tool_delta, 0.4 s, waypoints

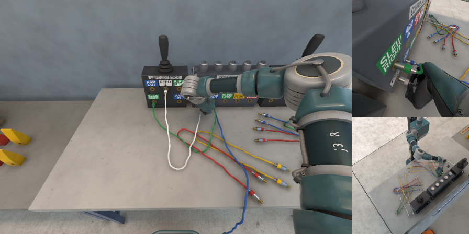R 124 487 517, -18 89 41, 98 20 0, 0, tips 18 38 105, 19 55 107, 7 45 63, -10 42 56, -22 42 51. Base. Head 0 47. Camera 520, 0 73 68, 100 0 0

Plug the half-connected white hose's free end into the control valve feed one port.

R512499503500501500500t503521486i505478484m500500501r500500501l501499501 B500500500
